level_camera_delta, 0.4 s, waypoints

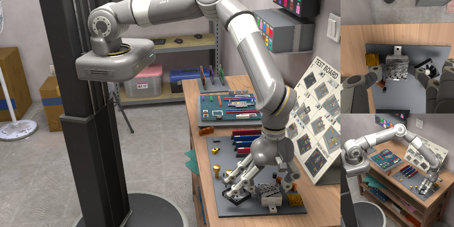R 238 668 804, 0 100 0, -100 0 3, 50, tips 0 -39 176, 30 119 162, 0 35 178, -30 120 162. Base. Camera 717, -3 46 89, 100 7 0

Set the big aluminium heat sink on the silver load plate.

R500485500500500500484t500530490i500491507m500458482r500490507 B500500500
